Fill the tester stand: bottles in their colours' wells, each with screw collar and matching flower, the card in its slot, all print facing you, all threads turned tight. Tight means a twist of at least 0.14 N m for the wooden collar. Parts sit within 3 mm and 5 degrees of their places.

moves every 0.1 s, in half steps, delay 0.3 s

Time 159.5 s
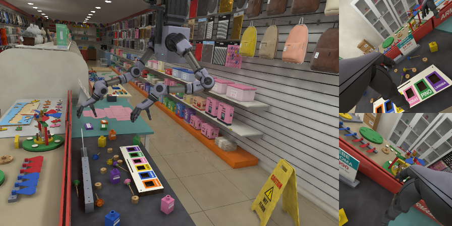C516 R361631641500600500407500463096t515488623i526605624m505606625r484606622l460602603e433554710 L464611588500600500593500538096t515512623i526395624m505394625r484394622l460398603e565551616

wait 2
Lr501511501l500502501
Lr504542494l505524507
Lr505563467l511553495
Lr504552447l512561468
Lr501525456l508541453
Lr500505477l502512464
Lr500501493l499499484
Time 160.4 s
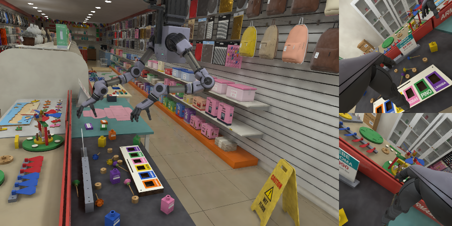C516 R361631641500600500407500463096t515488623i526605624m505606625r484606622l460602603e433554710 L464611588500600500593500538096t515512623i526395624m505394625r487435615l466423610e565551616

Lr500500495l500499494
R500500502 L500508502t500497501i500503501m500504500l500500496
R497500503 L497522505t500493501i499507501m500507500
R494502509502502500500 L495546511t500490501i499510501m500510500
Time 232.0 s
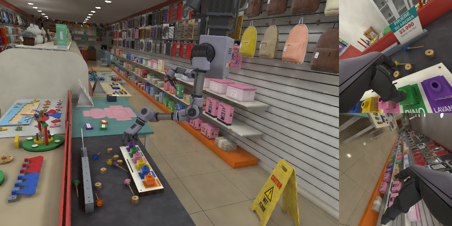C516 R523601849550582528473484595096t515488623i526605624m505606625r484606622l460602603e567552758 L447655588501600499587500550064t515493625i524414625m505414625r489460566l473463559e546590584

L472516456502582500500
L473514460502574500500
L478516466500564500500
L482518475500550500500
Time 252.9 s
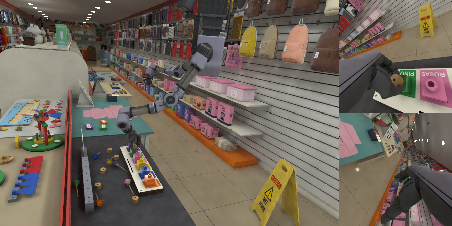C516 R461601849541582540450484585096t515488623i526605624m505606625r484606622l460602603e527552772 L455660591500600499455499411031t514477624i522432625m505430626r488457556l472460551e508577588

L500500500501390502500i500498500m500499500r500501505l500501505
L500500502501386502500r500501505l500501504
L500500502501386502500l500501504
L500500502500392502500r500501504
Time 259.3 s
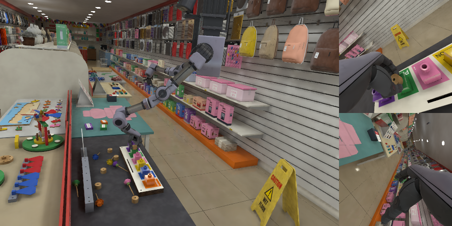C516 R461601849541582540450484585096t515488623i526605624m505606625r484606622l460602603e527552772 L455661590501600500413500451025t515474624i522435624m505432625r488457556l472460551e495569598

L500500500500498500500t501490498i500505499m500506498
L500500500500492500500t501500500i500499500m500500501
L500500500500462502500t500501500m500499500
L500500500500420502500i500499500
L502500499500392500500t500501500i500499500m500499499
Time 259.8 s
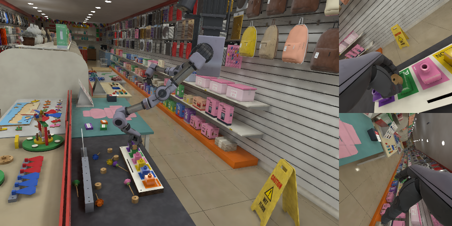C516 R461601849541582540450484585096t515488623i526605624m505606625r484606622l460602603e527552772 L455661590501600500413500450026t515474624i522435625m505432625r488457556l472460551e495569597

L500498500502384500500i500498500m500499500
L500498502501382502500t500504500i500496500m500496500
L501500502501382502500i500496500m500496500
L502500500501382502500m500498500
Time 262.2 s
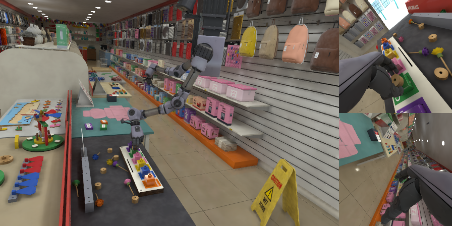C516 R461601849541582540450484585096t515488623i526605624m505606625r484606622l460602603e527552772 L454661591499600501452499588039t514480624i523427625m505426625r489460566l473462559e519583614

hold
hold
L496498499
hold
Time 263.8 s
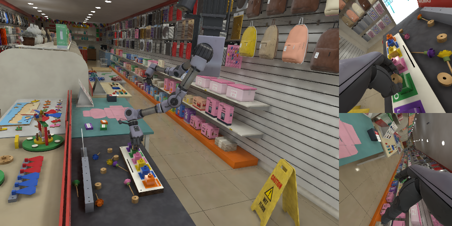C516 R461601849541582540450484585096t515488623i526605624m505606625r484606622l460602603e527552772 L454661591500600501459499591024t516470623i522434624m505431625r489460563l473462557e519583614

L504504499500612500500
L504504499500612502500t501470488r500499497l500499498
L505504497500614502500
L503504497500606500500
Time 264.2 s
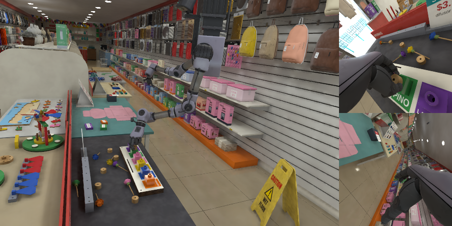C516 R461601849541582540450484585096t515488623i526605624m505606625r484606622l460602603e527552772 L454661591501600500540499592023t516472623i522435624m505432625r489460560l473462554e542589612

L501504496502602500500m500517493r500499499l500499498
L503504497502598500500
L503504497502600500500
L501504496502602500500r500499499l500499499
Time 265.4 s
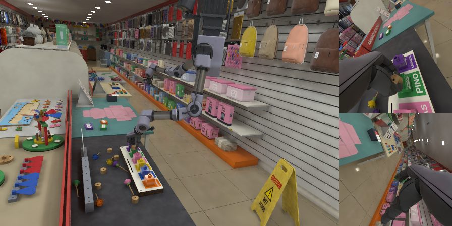C516 R461601849541582540450484585096t515488623i526605624m505606625r484606622l460602603e527552772 L455661591500600499562500421023t516472624i522435624m505432625r488457556l472460550e544586577

L498502500500534498500
L498502500500536500500
L498504500500536500500
L498504501500536500500
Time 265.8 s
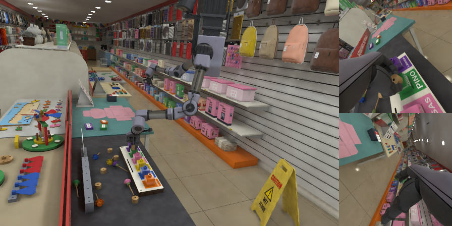C516 R461601849541582540450484585096t515488623i526605624m505606625r484606622l460602603e527552772 L455661591500600500539500408023t516472624i522435624m505432625r488457556l472460550e537584576

L498504501500536498500
L498504501500534498500
L498502501500534500500
L498504501500536500500
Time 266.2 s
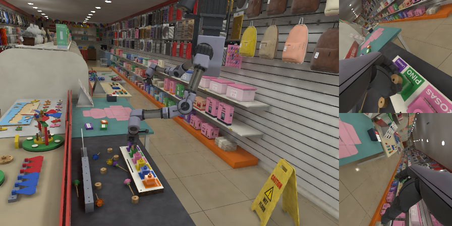C516 R461601849541582540450484585096t515488623i526605624m505606625r484606622l460602603e527552772 L455661591500600500513500401023t515472624i522436624m505432625r488457556l472460550e529583577

L498504501500536500500
L498502501500536500500
L498502501498536500500
L498502501498536500500
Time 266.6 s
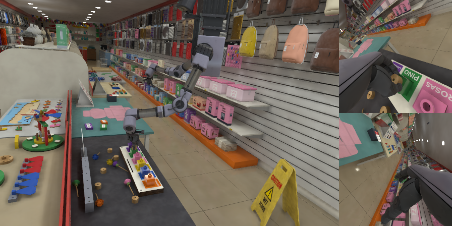C516 R461601849541582540450484585096t515488623i526605624m505606625r484606622l460602603e527552772 L455661591500600500487500401023t515472623i522436624m505432625r488457556l472460550e521581580

L498502501500536498500
L498502501500530498500
L498502501500522500500
L498502501500516500500
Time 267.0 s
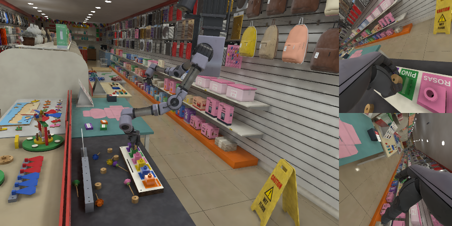C516 R461601849541582540450484585096t515488623i526605624m505606625r484606622l460602603e527552772 L456661591500600500461500408023t516472624i522435624m505432625r488457556l472460550e513579585

L498502501500514500500t498471488
L500500500500498500500
hold
hold
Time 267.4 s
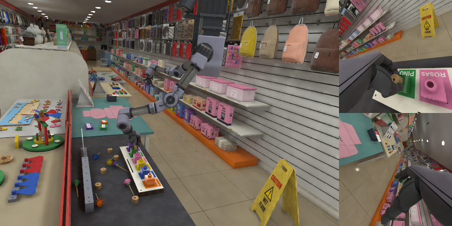C516 R461601849541582540450484585096t515488623i526605624m505606625r484606622l460602603e527552772 L455661590500600500446500416023t517471623i522435624m505432625r488457556l472460550e507576588

hold
hold
Lt498479493i499509497m500513495
L498502501t499494498i500503499m500504499
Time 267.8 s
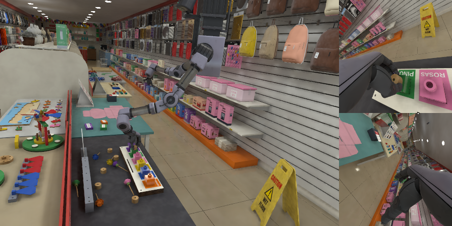C516 R461601849541582540450484585096t515488623i526605624m505606625r484606622l460602603e527552772 L456661590501600500447501415023t516471623i522435624m505432625r488457556l472460550e508577587

L498500501t500501500i500499500m500499500
L498498501
L497488503500498500500i500499500m500499500
L497478505500492500500t499500500i500499500
L491470510500478500500t500502500i500497500m500497500
L485468517500460500500t500509500i501492501m500493500r500501503l500501503
L477474525500438500500t500512500i501488501m500490500r500502506l500501504
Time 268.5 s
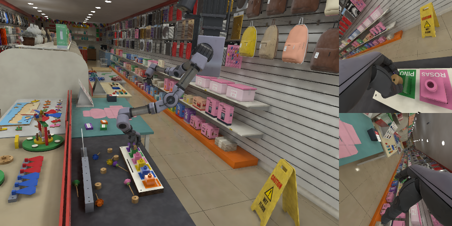C516 R461601849541582540450484585096t515488623i526605624m505606625r484606622l460602603e527552772 L455660591500600500448501415028t516474624i522433624m505430625r488457556l472460550e509577587

L471482532500424500500t499513501i501487501m500489500r500503507l500501505
L471488534502422500500t499511500i501487500m500489500r500502506l500501505
L471490532501428502500t499508500i501492500r500500505l500501504
L480494522500446502500t500505500m500497500r500500503l500501504
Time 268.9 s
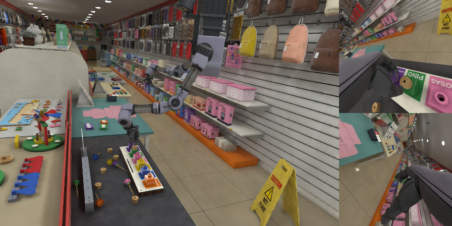C516 R461601849541582540450484585096t515488623i526605624m505606625r484606622l460602603e527552772 L452654594500600500475500403041t516481624i523426625m505423625r488458558l472460553e517580583

L486496515500466502500l500501502
L492498508502482500500
hold
hold
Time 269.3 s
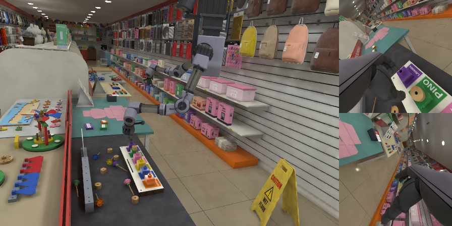C516 R461601849541582540450484585096t515488623i526605624m505606625r484606622l460602603e527552772 L446651600500600500525500403064t515492624i524414626m505413625r489460565l473462558e527584583

hold
hold
B502497503
B505492508
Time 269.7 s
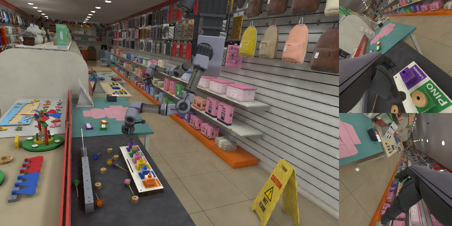C516 R461601849541582540450484585096t515488623i526605624m505606625r484606622l460602603e527552772 L445651602500600501532500405065t515493624i524414626m505414625r489460566l473462559e528585583

B510487514
B514481520
B518476526
B522471532
B525466537
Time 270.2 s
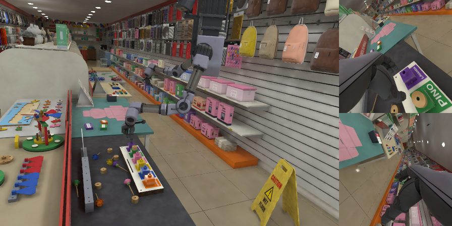C516 R455601850540582541448484584096t515488623i526605624m505606625r484606622l460602603e523552775 L445651602500600501534500406065t515493624i524414626m505414625r489460566l473462559e528585585

B529461542
L500500502 B532458546
B535455550
L500500498498500500500 B538451554
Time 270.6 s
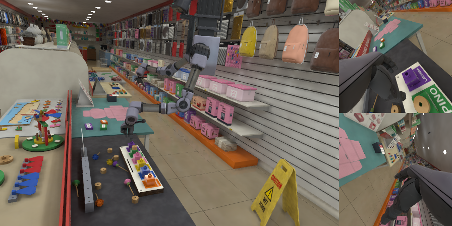C516 R430601851537582545440484579096t515488623i526605624m505606625r484606622l460602603e505552783 L443651604500600501543500410065t515493624i524414626m505414625r489460566l473462559e527585595

B540448557
B542447559
B544445562
B544444562
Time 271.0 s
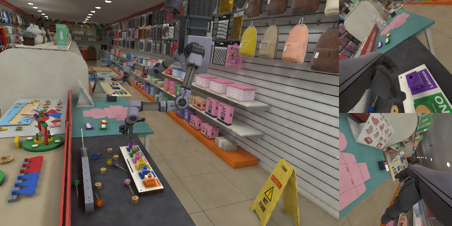C516 R390601849530582549429484569096t515488623i526605624m505606625r484606622l460602603e474552793 L440651606500600500556500417065t515493624i524414626m505414625r489460566l473462559e525585610

B545443563
B545443564
B545443564
B545443563
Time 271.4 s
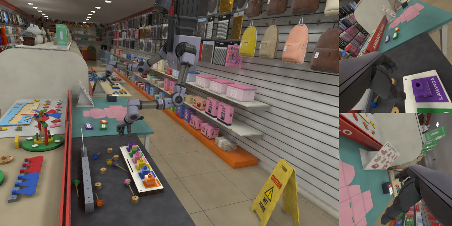C516 R342601839520582554418484555096t515488623i526605624m505606625r484606622l460602603e435552799 L435651609500600500570500429065t515493624i524414626m505414625r489460566l473462559e518585629

B543445560
B543446560
B540450556
B537452553
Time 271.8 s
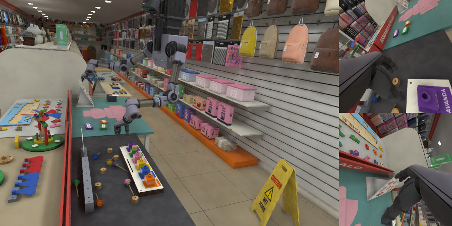C516 R295601819509582557409484538096t515488623i526605624m505606625r484606622l460602603e393551797 L430651611500600500582500443065t515493624i524414626m505414625r489460566l473462559e507585646

B536453552
B532458547
B530461543
B526465538
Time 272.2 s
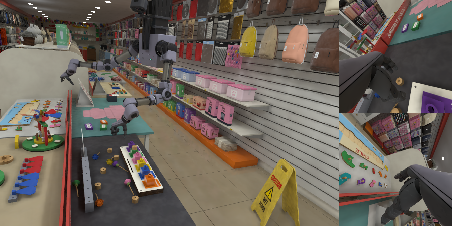C516 R256601793499582558404484522096t515488623i526605624m505606625r484606622l460602603e356552788 L425651612500600500591500458065t515493624i524414626m505414625r489460566l473462559e495585660

B522470532
B519475527
B515480522
B511485517
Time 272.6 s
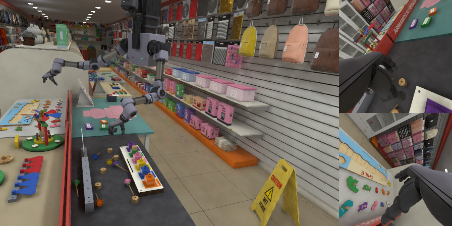C516 R229601769492582557402484509096t515488623i526605624m505606625r484606622l460602603e330552778 L421651612500600500596500471065t515493624i524414626m505414625r489460566l473462559e484585668

B507490511
hold
hold
hold
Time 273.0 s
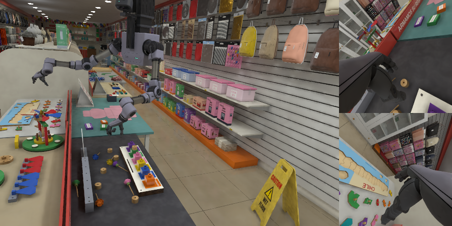C516 R217601755488582556401484502096t515488623i526605624m505606625r484606622l460602603e317552771 L419651612500600500597500477065t515493624i524414626m505414625r489460566l473462559e478585672

hold
hold
L494506499500488500500
L486516497500474500500
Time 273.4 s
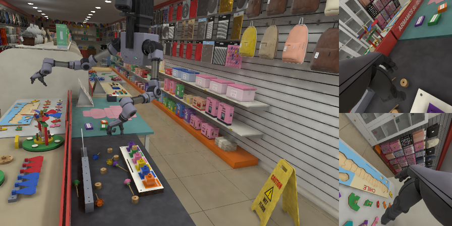C516 R216601753487582556401484501096t515488623i526605624m505606625r484606622l460602603e315552770 L419651612500600500598500478065t515493624i524414626m505414625r489460566l473462559e478585673

L475530494500454500500
L467540492498436500500
L467544494498436500500
L472542495498448501500
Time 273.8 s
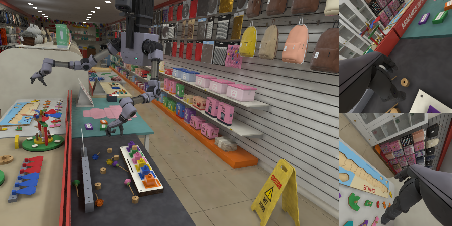C516 R216601753487582556401484501096t515488623i526605624m505606625r484606622l460602603e315552770 L418653611500600500599500487065t515493624i524414626m505414625r489460566l473462559e477585674

L483532494498466501500
L493522496498484500500
L498512500
L500504500
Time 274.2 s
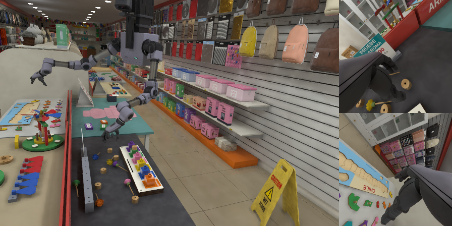C516 R215601754487582556401484501096t515488623i526605624m505606625r484606622l460602603e315552770 L411662610500600500595500530065t515493624i524414626m505414625r489460566l473462559e470588682

L500502500
hold
hold
hold
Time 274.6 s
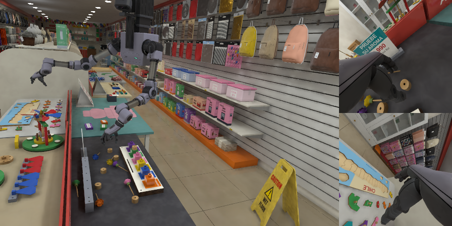C516 R215601753487582556401484501096t515488623i526605624m505606625r484606622l460602603e315552770 L410665609500600500593500537065t515493624i524414626m505414625r489460566l473462559e468588683

L500510500t500498500i500501500m500502500
L500520500t500494500i500505500m500505500
L498534500t500491500i499508500m500508500
L498546500t500489500i499510500m500510500
L498548500t500489500i499511500m500511500
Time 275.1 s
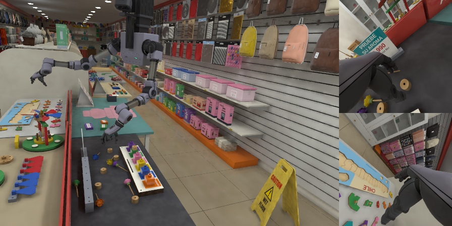C516 R215601753487582556401484501096t515488623i526605624m505606625r484606622l460602603e315552770 L410666609500600499593500537064t515493624i524414626m505414625r489460566l473462559e468588682

L500540500t500490500i499511500m500512500
L500526500t500491500i499506500m500505500
L500514500t500497500i499506500m500505500
Lt500497500m500503500
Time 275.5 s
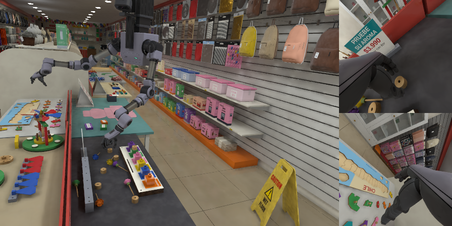C516 R215601753487582556401484501096t515488623i526605624m505606625r484606622l460602603e315552770 L410675609500600500593500537043t515482624i523424626m505425625r489460566l473462559e464586679

Lt501490497i499507498m500506498r500500499
Lt502477493i499512497m500510496r500500497l500500498
Lt503472490i499513496m500512495
Lt502476492m500510496r500500497l500500497
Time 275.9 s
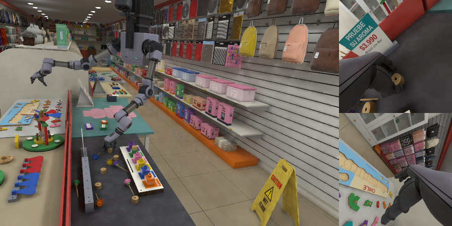C516 R215601753487582556401484501096t515488623i526605624m505606625r484606622l460602603e315552770 L410679609500600499593500537029t515476625i522432626m505432625r489460566l473462559e462585676

Lt503477493i499514496m500511496r500500497
Lt502480494i499513496l500500498
L500490500502498500500t502481495i499512497m500510497r500500497l500500498
L502480500502494500500t502483495i499511497m500508497r500499497l500500498
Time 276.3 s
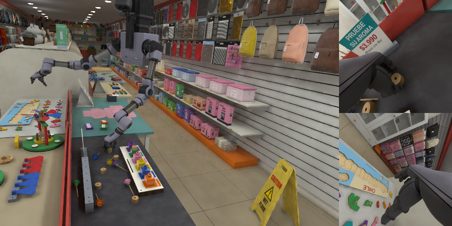C516 R215601753487582556401484501096t515488623i526605624m505606625r484606622l460602603e315552770 L410679609500600499593500537025t515473624i522432625m505434625r489460563l473462557e462585676

L512470501500478500500t502485496i499510498m500507498l500499498
L524462502500462500500t502486496i499509498m500506498r500499498l500499498
L534462504500444500500t502487497i499508498r500499498l500499498
L539468502498428500500l500499498
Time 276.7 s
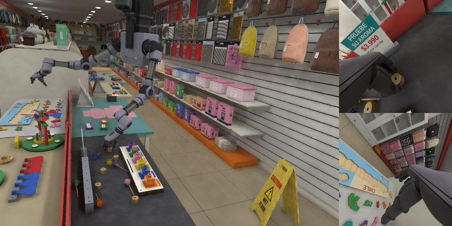C516 R215601753487582556401484501096t515488623i526605624m505606625r484606622l460602603e315552770 L410676609500600500592500538026t514474624i522432625m505434625r489460559l473462554e463586678

R500500500 L539472502498420500500t502488497r500499499
L534474502500418500500t502487497m500505498r500499499l500499499
L533476500500416500500
L532480502498410500500
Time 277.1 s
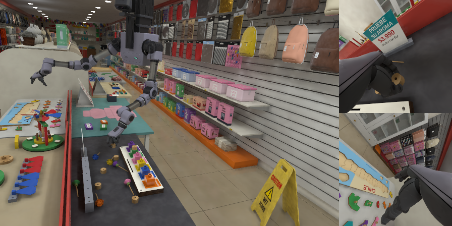C516 R216601753487582556401484501096t515488623i526605624m505606625r484606622l460602603e315552770 L417669609500600500570499571026t515474624i522432626m505434625r488458557l473461552e469589691

L531482501499404498500
L529482501499396498500
L527480499498392500500
L527482501500390500500
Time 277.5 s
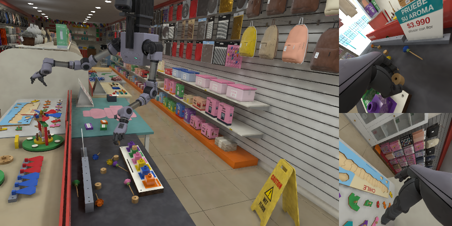C516 R216601753487582556401484501096t515488623i526605624m505606625r484606622l460602603e315552770 L424663610500600501515500599026t515474624i522433625m505434625r488458556l472460551e468590700

L529482501500390498500t501486497
L529480499501392496500
L533480500502394499500
L537478501502390499500
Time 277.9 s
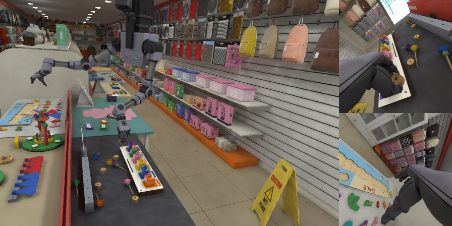C516 R216601754487582556401484501096t515488623i526605624m505606625r484606622l460602603e315552770 L430659610499600500441500581026t515474624i522433625m505434625r488458556l472460551e459589697

L541476502502392499500
L543476502502396499500
L543484502504404499500
L537494501504418501500t502487497
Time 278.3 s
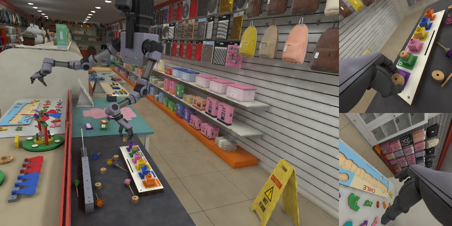C516 R216601753487582556401484501096t515488623i526605624m505606625r484606622l460602603e315552770 L437655610499600499401500513026t515474624i522433625m505434625r488458556l472460551e451585683

L523506500502446500500
L512512501502470500500
L504512501
L502506500
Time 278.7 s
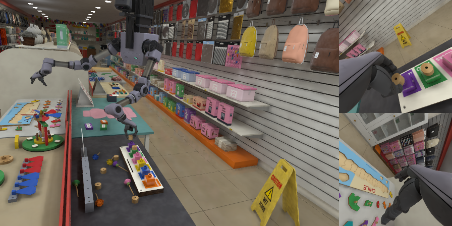C516 R216601753487582556401484501096t515488623i526605624m505606625r484606622l460602603e315552770 L446652611500600499416500446026t515474624i522433625m505434625r488458556l472460551e453581669

L500502500
hold
hold
L505508495511500513500
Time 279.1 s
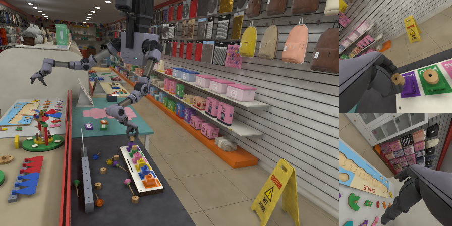C516 R216601753487582556401484501096t515488623i526605624m505606625r484606622l460602603e315552770 L447654611500600500424500435026t515474624i522433625m505434625r488458556l472460551e454579666

L509514490522500528500
L511512488520500526500
L505508495514500518500
L497506503508500510500
